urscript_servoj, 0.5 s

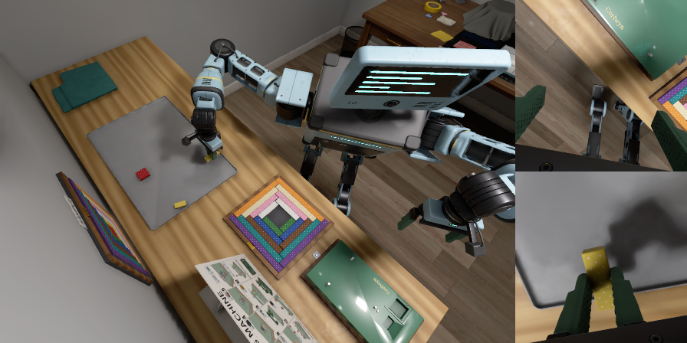R joints 106 120 -77 132 95 -83 45, 251 -517 61, 1 0 -100, -54 -84 -1, 21. L joints 156 37 -92 95 -61 105 -118, 478 182 295, 0 0 -100, 0 -100 0, 110. Torso joints 322. Base. Camera 825 -191 948, -52 -12 -85, -26 96 3
servoj([1.8547, 2.0928, -1.3466, 2.3026, 1.6606, -1.4510, 0.7905]) # right
rq_move(207) # right
servoj([2.7252, 0.6438, -1.6104, 1.6617, -1.0678, 1.8303, -2.0655]) # left
rq_move(0) # left
set_torso([0.322])
set_base([0.000, 0.000, 0.0000])

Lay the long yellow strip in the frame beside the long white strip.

servoj([1.8532, 1.8339, -1.2520, 2.3633, 1.6556, -1.5451, 0.7383]) # right
rq_move(225) # right
set_base([0.000, 0.000, -0.0001])
